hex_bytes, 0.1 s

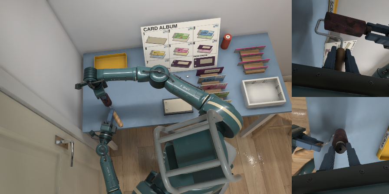R -311 1152 487, 2 100 -2, -39 2 92, 29. L -269 1225 415, 21 2 98, 0 -100 2, 21. Base. Camera 2119, -7 93 37, 100 7 0

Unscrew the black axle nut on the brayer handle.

8008008007FD806816FFF800800800800800800FEF800800800
